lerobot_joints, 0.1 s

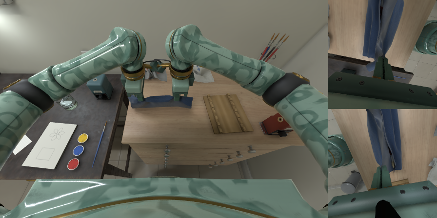R joints 76 19 -69 104 124 -137 40, 435 -50 959, -1 0 -100, 100 0 -1, 2. L joints 72 25 -66 108 124 -139 38, 437 92 954, 0 1 -100, -100 0 0, 2. Torso joints 318. Base. Head 0 58. Camera 143 0 1339, 53 0 -85, 0 -100 0
{"right_j1.pos": 75.5, "right_j2.pos": 18.9, "right_j3.pos": -69.3, "right_j4.pos": 104.1, "right_j5.pos": 123.9, "right_j6.pos": -136.6, "right_j7.pos": 40.2, "right_grip.pos": 2, "left_j1.pos": 72.4, "left_j2.pos": 25.4, "left_j3.pos": -66.1, "left_j4.pos": 108.4, "left_j5.pos": 124.0, "left_j6.pos": -138.8, "left_j7.pos": 38.0, "left_grip.pos": 2, "t1.pos": 318.3, "forward.pos": 0.0, "left.pos": 0.0, "turn_left.pos": 0.0, "pan.pos": 0.0, "tilt.pos": 58.0}

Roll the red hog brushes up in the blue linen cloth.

{"right_j1.pos": 76.2, "right_j2.pos": 18.9, "right_j3.pos": -69.2, "right_j4.pos": 103.3, "right_j5.pos": 124.5, "right_j6.pos": -136.8, "right_j7.pos": 39.7, "right_grip.pos": 2, "left_j1.pos": 73.2, "left_j2.pos": 25.2, "left_j3.pos": -66.0, "left_j4.pos": 107.5, "left_j5.pos": 124.6, "left_j6.pos": -138.9, "left_j7.pos": 37.5, "left_grip.pos": 3, "t1.pos": 318.3, "forward.pos": 0.0, "left.pos": -0.2, "turn_left.pos": 0.0, "pan.pos": 0.0, "tilt.pos": 58.0}
